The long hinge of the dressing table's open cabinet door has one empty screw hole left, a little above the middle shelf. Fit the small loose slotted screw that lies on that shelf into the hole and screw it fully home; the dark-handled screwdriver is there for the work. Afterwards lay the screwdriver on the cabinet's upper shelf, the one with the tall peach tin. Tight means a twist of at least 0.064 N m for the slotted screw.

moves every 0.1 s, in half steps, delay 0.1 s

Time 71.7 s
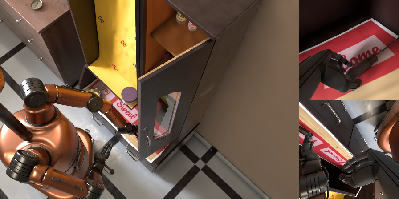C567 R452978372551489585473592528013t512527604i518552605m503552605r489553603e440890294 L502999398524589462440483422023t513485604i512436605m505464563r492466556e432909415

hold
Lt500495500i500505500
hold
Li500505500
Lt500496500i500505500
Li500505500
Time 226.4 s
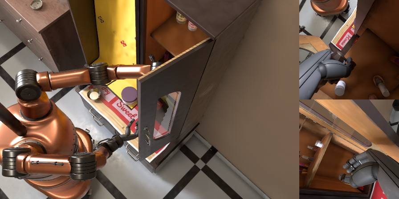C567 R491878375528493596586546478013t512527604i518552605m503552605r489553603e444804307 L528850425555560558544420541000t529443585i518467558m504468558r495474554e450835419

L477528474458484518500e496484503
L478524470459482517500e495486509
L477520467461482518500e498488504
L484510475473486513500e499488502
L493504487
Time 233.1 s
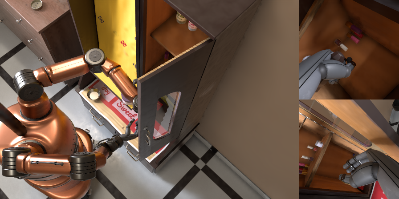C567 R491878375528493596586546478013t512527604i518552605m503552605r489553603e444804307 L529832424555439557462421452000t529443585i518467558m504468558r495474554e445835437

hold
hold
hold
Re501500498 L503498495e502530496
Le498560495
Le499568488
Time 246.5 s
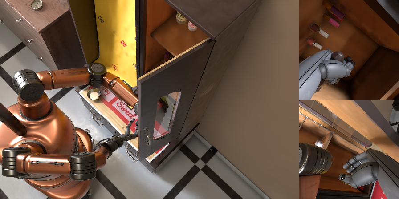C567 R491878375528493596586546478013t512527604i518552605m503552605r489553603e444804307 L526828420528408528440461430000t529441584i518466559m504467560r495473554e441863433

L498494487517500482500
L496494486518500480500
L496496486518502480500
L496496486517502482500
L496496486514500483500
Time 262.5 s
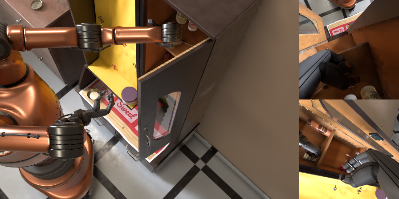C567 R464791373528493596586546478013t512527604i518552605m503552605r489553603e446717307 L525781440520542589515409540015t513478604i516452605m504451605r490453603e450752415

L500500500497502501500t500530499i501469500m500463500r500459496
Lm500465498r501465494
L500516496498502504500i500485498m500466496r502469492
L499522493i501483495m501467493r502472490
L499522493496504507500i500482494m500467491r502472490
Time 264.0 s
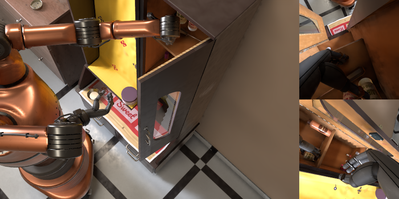C567 R464790374528493596586546478013t512527604i518552605m503552605r489553603e446717307 L526775442524543587514410540081t513511603i517409604m504409604r491408601e450750418

L501526489496504507500i501491495r497480489
L501524489m499478492r497481490
L500524491i501493496
L500522491498502508500i501494497m499480492r497483491
L500520491i501495497m499480492
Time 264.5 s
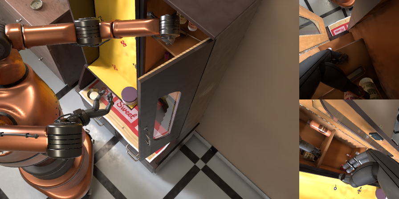C567 R464791374528493596586546478013t512527604i518552605m503552605r489553603e446717307 L526775442526544586515410541081t513511603i518407602m503407604r490406601e450750418

L500518491i501496498m500481493r497484492
L500516491i501497498m500482493
L501514494i501498499m500483494r498485493
L501512494i500503501m500484494r498487493
L501510494i499504502m500485495
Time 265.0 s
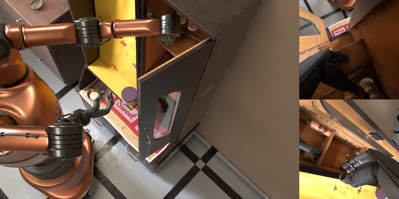C567 R464791374528493596586546478013t512527604i518552605m503552605r489553603e446717307 L526774442525545586517411541081t513511603i519406602m503405604r489405601e450748418

L499510493m500487495r498489494
L499510493i499501500m500488495r499491495
L500510496m500490496r500493496
L500510496m500492497r500494497
Lm500493497r500496498
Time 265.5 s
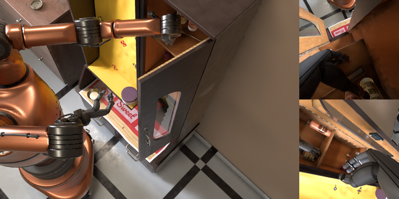C567 R464791374528493596586546478013t512527604i518552605m503552605r489553603e446717307 L526774441525545586518411542081t513511603i517411604m503404604r488403600e450748417

Lm500494498r500497499
Lm500495498r500498499
Lm500496499r501499500
Lm500496499r501499500
Lm500497499r501500500
Lm500498499r501500500
Lr501501500
Lm499498500r501501501
Lm499499500r500501501
Lr500502501
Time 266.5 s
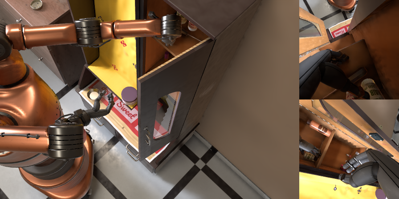C567 R464791373528493596586546478013t512527604i518552605m503552605r489553603e446717307 L526775441525546585519411542081t513511603i517411604m504407604r490407602e450748417

Lm499500500
Lr500502500
Lm500500501
Lm500500501
hold
hold
Lm500499500
hold
hold
Lm500499499
hold
hold
hold
hold
Lm501499500
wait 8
Lm500499500
hold
hold
hold
Lm500498500
hold
hold
hold
hold
Lm499498499
hold
hold
hold
hold
hold
hold
L502484492509512496500
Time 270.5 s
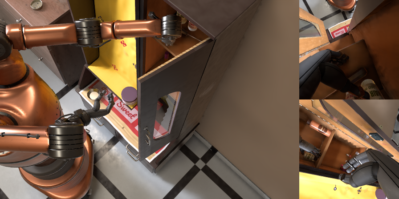C567 R464791374528493596586546478013t512527604i518552605m503552605r489553603e446717307 L526775441525545586519411542081t513511603i517411604m503410605r490410602e450748417

L505470482515524492500m500498500
L501470478519528490500m501501500
L495478475521526491500
L491486470520526488500
L488490467520526488500
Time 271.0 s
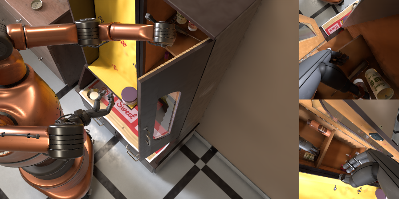C567 R464791373528493596586546478013t512527604i518552605m503552605r489553603e446717307 L527769436543532584519405526081t513511603i517411604m503410605r490410602e448757423

L488492468521524486500
L488490468519524485500
L484492466518526487500
L480492465518528487500
L473492461517528486500e479522534
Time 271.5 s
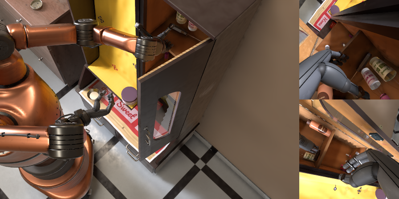C567 R464791373528493596586546478013t512527604i518552605m503552605r489553603e446717307 L524766427565510575511401505081t513511603i517411604m504410605r490410602e443767430

L464492458512528486500e477512542
L459492458510528485500e477502547
L457494457510528485500e476502544
L457494457510530485500
L461494459509528487500
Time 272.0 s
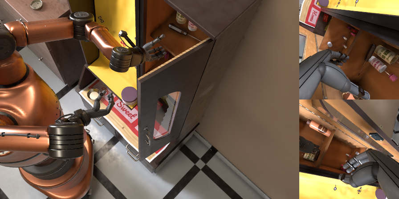C567 R464791374528493596586546478013t512527604i518552605m503552605r489553603e446717307 L515764415583492555496400491081t513511603i517411604m504410605r490410602e438771441

L475496475506518492500
L491498491
hold
hold
hold
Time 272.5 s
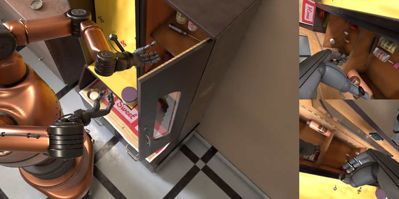C567 R464791373528493596586546478013t512527604i518552605m503552605r489553603e446717307 L510763409589484543488401488081t513511603i517411604m504410605r490410602e435772444

hold
L499498502
hold
hold
hold
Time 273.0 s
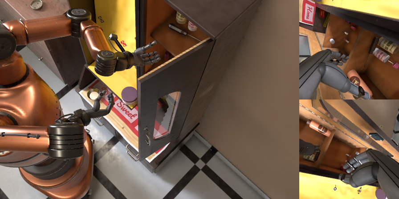C567 R464791373528493596586546478013t512527604i518552605m503552605r489553603e446717307 L510763409589484543488401488081t513511603i517411604m504410605r490410602e434772444

hold
hold
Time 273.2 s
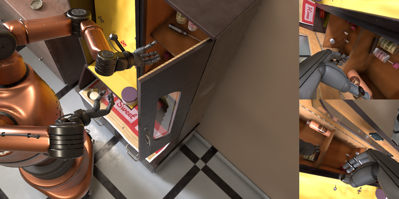C567 R464791373528493596586546478013t512527604i518552605m503552605r489553603e446717307 L510763409589484543488401488081t513511603i517411604m504410605r490410602e435772444

hold
hold
hold
hold
hold
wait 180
done
